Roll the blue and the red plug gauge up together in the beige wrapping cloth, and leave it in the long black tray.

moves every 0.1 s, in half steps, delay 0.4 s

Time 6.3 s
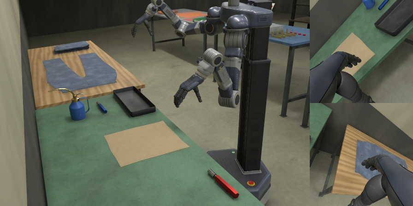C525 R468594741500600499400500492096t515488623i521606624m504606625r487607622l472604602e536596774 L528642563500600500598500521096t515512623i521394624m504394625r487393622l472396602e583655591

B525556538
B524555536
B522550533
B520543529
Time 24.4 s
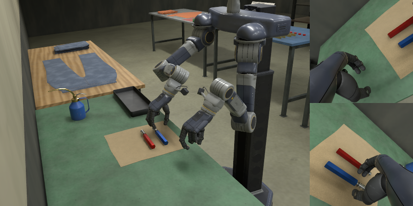C525 R493655544499600500408499461040t515519625i523575626m507575625r490541561l478539556e500624632 L522653494499600500592501539040t515481624i524425625m506426625r490460566l479461560e587657540

R503544522r500500502 L491546525
R501534506r500500502l500500502 L498536509500500500500
R500520500 L502520502
hold
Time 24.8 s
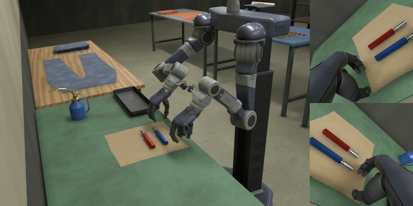C525 R493660562498600499408498461040t515519625i523575626m507575625r490540563l479539557e501631648 L514659512498600499592502539040t515481624i524425625m506426625r490460566l479461560e591659551

Rt500501500
hold
Rt500504500i500495500m500495500 L500502500t499497500i500504500m500504500
R498502500t500505500i500494500 L498502498t500496500i500505500m500505500
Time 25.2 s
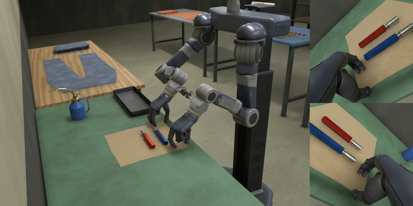C525 R493666563498600499408498461041t515519624i523575626m507575625r490540566l479539560e503633649 L514666514498600499592503539040t515480624i524425625m506426625r490460566l479461560e594659555

R496502499i500493500m500495500 L495502497i500505500m500505500
R493502497t500506500i500493500m500495500 L493502497t500495500i500505500m500505500
R493502497i500493500m500495500 L493502497i500505500m500505500
R494502499t500506500i500493500m500494500 L495502497t500495500i500505500m500505500
R494502499t500507500i500493500m500494500 L495502497t500494500i500505500m500505500
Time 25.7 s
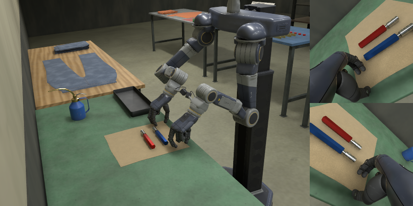C525 R493666563498600499408498461034t515520625i523570626m507570625r490540566l479539560e503633649 L513666514498600499592502539035t515480624i524429625m506430625r490460566l479461560e593659554

R493504497i500493500m500494500 L495502497i500505500m500505500
R493504497t500507499i500493499m500494499 L493502497t500494500i500505500m500505500
R493504497t500508499i500492499m500494500 L493502497t500493500i500505500m500505500
R493504497t500508499i500493499m500495500 L493502497t500493500i500505500m500505500
